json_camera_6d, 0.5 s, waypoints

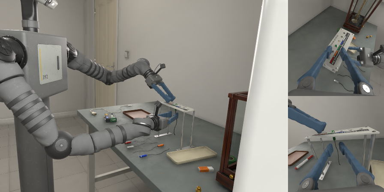R 150 100 1089, 65 -14 75, 76 17 -62, 22. L 139 14 1119, 61 73 -31, -58 15 -80, 30. Camera 475, 5 -98 -21
{"right": {"position": [0.150, 0.100, 1.089], "rotation": [0.044, -0.975, -0.217, 0.761, 0.173, -0.625], "gripper": 0.022}, "left": {"position": [0.139, 0.014, 1.119], "rotation": [0.541, -0.664, -0.517, -0.581, 0.149, -0.800], "gripper": 0.030}}

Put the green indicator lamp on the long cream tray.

{"right": {"position": [0.166, 0.098, 1.108], "rotation": [0.045, -0.975, -0.217, 0.761, 0.174, -0.625], "gripper": 0.019}, "left": {"position": [0.143, 0.015, 1.115], "rotation": [0.540, -0.665, -0.516, -0.581, 0.149, -0.800], "gripper": 0.030}}
